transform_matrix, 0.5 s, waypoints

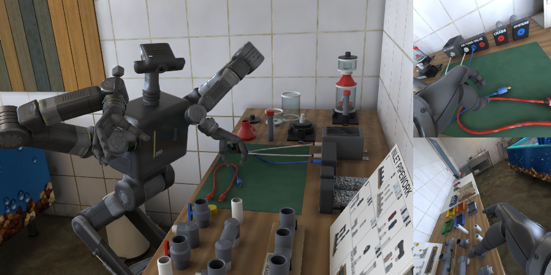R 364 -414 306, 87 -10 -49, -16 -99 -7, 96, tips 15 -12 123, 21 106 124, 4 106 125, -13 107 122, -28 104 102. L 365 70 64, 23 -11 -97, -73 -68 -10, 27, tips 15 -26 124, 24 -68 125, 6 -68 125, -10 -40 66, -22 -39 59. Base. Camera 1102 -1052 669, -57 75 -35, 81 58 -7
right matrix: 0.471 -0.156 0.868 0.364 -0.139 -0.985 -0.102 -0.414 0.871 -0.073 -0.486 0.306; gripper: 0.096; thumb: 0.015 -0.012 0.123; index: 0.021 0.106 0.124; middle: 0.004 0.106 0.125; ring: -0.013 0.107 0.122; little: -0.028 0.104 0.102
left matrix: 0.644 -0.729 0.231 0.365 -0.727 -0.677 -0.111 0.070 0.238 -0.097 -0.966 0.064; gripper: 0.027; thumb: 0.015 -0.026 0.124; index: 0.024 -0.068 0.125; middle: 0.006 -0.068 0.125; ring: -0.010 -0.040 0.066; little: -0.022 -0.039 0.059
base: 0.000 0.000 0.000

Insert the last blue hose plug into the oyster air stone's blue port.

right matrix: 0.471 -0.156 0.868 0.365 -0.138 -0.985 -0.103 -0.414 0.872 -0.071 -0.485 0.305
left matrix: 0.667 -0.742 0.068 0.395 -0.742 -0.670 -0.028 0.045 0.066 -0.032 -0.997 0.045; gripper: 0.007; thumb: 0.015 -0.034 0.124; index: 0.024 -0.058 0.125; middle: 0.006 -0.058 0.125; ring: -0.011 -0.040 0.066; little: -0.021 -0.039 0.059
